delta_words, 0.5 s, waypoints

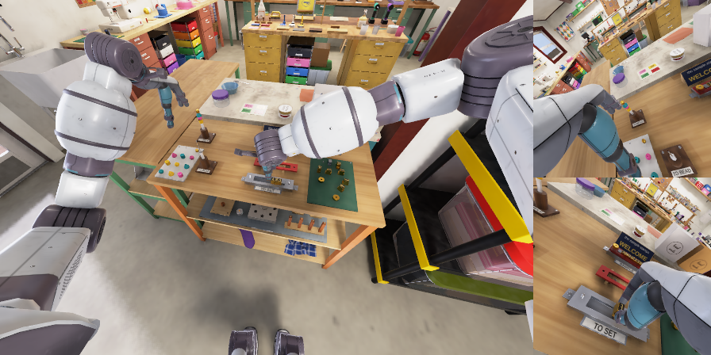R 14 570 470, -3 100 -8, 26 8 96, 3, tips 21 42 153, 24 75 155, 9 55 79. L -341 379 616, 0 100 0, -6 0 -100, 119, tips 21 13 152, 30 -130 154, 6 -130 154. Base. Camera 1477, 0 79 62, 100 0 0

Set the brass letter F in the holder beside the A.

R down 11 near 1 tipaway 1 cw 1 close 3t501514496i502487496m500500500 L up 1 B500500500
